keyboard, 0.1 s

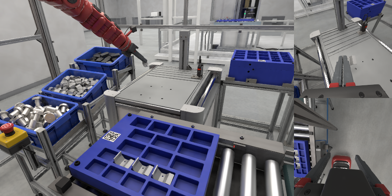R -47 146 -58, 0 100 0, -46 0 -89, 80. L -29 253 944, 56 67 48, 65 1 -76, 2. Camera 384, -2 45 89, 100 5 0

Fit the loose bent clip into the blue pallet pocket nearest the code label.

L> d9 f4 s3 i1 l1 z3
